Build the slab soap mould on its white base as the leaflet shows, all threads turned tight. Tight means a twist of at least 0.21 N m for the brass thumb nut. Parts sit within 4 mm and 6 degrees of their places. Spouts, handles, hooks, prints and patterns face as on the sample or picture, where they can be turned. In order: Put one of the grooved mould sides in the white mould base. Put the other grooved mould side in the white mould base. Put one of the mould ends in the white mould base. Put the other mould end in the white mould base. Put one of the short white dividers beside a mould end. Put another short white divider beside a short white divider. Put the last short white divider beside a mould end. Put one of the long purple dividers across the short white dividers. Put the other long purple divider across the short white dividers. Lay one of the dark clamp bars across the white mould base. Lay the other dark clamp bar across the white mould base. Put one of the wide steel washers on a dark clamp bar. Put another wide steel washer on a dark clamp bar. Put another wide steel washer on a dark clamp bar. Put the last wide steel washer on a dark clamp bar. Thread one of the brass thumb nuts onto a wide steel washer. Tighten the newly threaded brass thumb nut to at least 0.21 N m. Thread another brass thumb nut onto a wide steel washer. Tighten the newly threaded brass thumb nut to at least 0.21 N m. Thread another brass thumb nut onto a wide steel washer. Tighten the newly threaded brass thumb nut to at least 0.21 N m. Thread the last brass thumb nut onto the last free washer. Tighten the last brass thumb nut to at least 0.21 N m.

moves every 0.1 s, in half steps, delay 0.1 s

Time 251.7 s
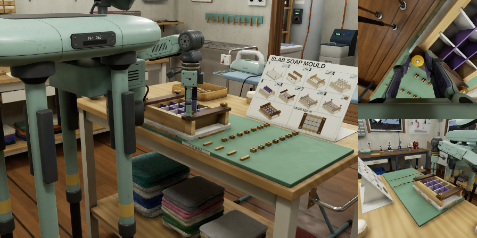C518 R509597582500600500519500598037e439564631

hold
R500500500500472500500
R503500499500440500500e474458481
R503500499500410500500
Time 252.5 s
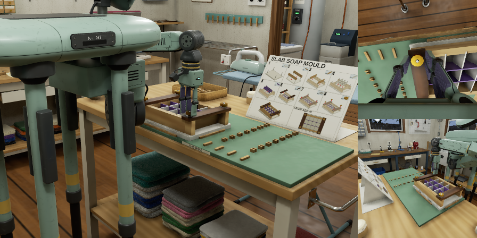C518 R510597582499600500435500576037e431550624

R500500500500380500500e500508504
R499500502500380500500e500508504
R499500502500380500500e500502500
R500500500500380500500e496494495
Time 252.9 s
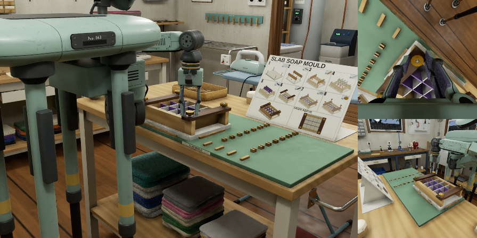C518 R510597582500600500400500502037e431550624

R500500500500380500500e498494496
R500500500500378500500e497496498
R500500500500378500500e499502502
R500500500500378500500e502506504
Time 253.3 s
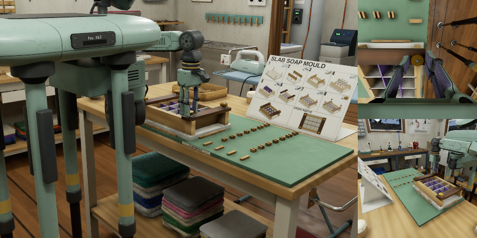C518 R510597582500600500432500426037e430549623

R500500500500380500500e502506504
R500500500500378500500e499502502
R500500500500380500500e498500499
R500500500500378500500e497496498
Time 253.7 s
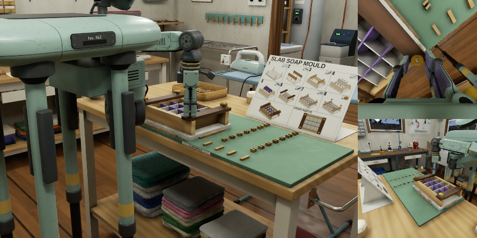C518 R510597582500600500511500401037e430550623

R500500500500380500500e498494496
R500500500500378500500e501502503
R498500499500382500500e502502501
R500500500500398500500e502504501
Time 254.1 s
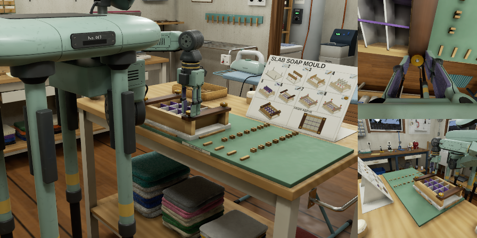C518 R510597582500600500582500443037e430549623

R500500500500416500463e502502501
R500500500500450500500
R500500500500490500500e504508505
R500500500500530500500e514526516
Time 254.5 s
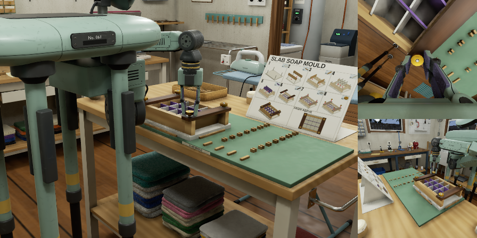C518 R510597582500600500599500488028e430549623

R500500500500562500500
R500500500500592500500
R500502500500612500500e527544524
R500500500500622500500e509514508
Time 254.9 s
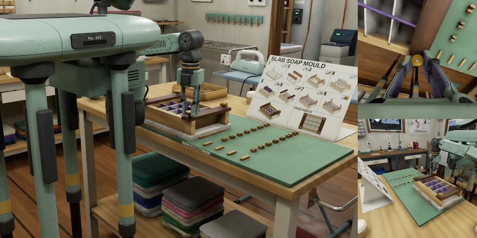C518 R510597582500600500582500443027e434557628

R500500500500622500500e498498499
R500500500500624500500e499496497
R500500500500622500500e501498498
R500500500500624500500e500500500
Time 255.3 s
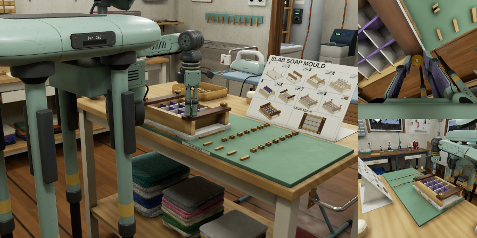C518 R510597582500600500510500400027e435559629

R500500500500626500500e503500499
R501500498500626500500e503502502
R501500498500624500500e499494497
R501500498500624500500e499494497
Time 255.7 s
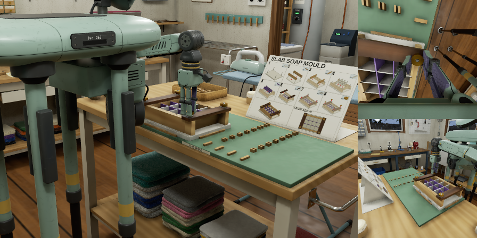C518 R510597582500600500438500422027e436559629

R501500498500624500500e502500501
R501500498500624500500e504506505
R501500498500626500500e503502502
R501502498500624500500e502502501
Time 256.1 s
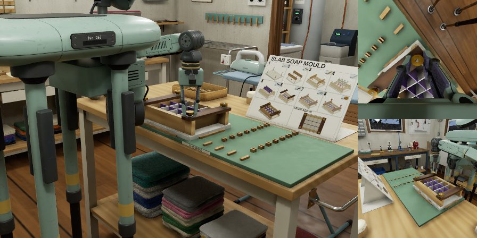C518 R510597582500600500400500508027e436559629

R499502497500624500500e500500500
R499502497500626500500e497496498
R499502497500624500500e497496498
R499500497500624500500e498498499
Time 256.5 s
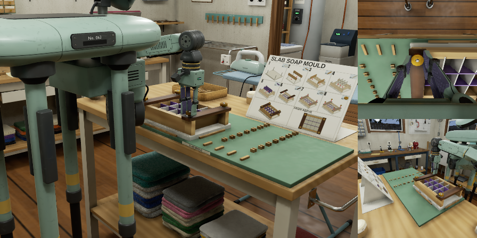C518 R510597582500600500434500575027e436559629

R499500497500622500500e510520511
R499500497500604500500
R499500497500582500510e528548522
R498500499500548500500
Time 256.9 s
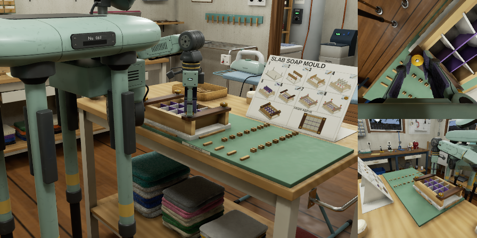C518 R510598582500600500516500599027e438563631

hold
hold
hold
hold
R500500500500472500500
